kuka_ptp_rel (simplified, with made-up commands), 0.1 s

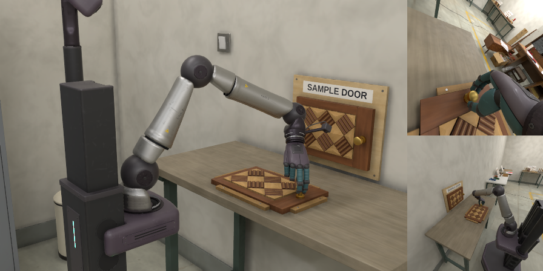R joints 16 32 -10 83 -30 79 117, 460 -290 852, 1 0 -100, -68 -73 0, 24, tips 14 27 125, 24 66 125, 6 66 125, -10 43 56, -22 42 51. Torso joints 495. Base. Camera -620 -1150 1377, 61 75 -26, 78 -63 0

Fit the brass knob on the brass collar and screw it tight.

PTP_REL {A1 0.68, A2 2.01, A3 -0.89, A4 -3.31, A5 3.39, A6 4.06, A7 4.79}
GRIP(8.5)
SET_thumb({thumb_x 1.0, thumb_y -0.9, thumb_z 0.2})
